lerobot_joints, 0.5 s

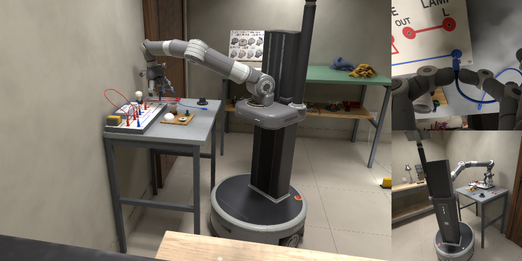R joints 18 60 -74 75 13 117 26, 399 -480 885, -10 19 -98, -89 -46 0, 4, tips 0 -15 158, 30 95 176, 0 12 161, -30 95 176. Torso joints 608. Base. Camera 1254 1045 1396, -54 -74 -39, -80 59 -1
{"j1.pos": 17.8, "j2.pos": 60.4, "j3.pos": -74.1, "j4.pos": 75.3, "j5.pos": 12.9, "j6.pos": 116.7, "j7.pos": 26.4, "grip.pos": 2, "thumb_x.pos": 0.0, "thumb_y.pos": -14.9, "thumb_z.pos": 158.2, "index_x.pos": 30.3, "index_y.pos": 94.9, "index_z.pos": 176.1, "middle_x.pos": 0.0, "middle_y.pos": 12.1, "middle_z.pos": 161.0, "ring_x.pos": -30.3, "ring_y.pos": 94.7, "ring_z.pos": 176.1, "t1.pos": 607.9, "forward.pos": 0.0, "left.pos": 0.0, "turn_left.pos": 0.0}

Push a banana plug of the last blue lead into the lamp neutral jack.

{"j1.pos": 17.6, "j2.pos": 61.1, "j3.pos": -74.3, "j4.pos": 75.2, "j5.pos": 13.0, "j6.pos": 116.5, "j7.pos": 27.3, "grip.pos": 0, "thumb_x.pos": 0.0, "thumb_y.pos": -6.9, "thumb_z.pos": 153.2, "index_x.pos": 30.3, "index_y.pos": 94.4, "index_z.pos": 176.0, "middle_x.pos": 0.0, "middle_y.pos": -1.9, "middle_z.pos": 152.0, "ring_x.pos": -30.3, "ring_y.pos": 95.0, "ring_z.pos": 175.7, "t1.pos": 607.9, "forward.pos": 0.2, "left.pos": 0.0, "turn_left.pos": 0.0}
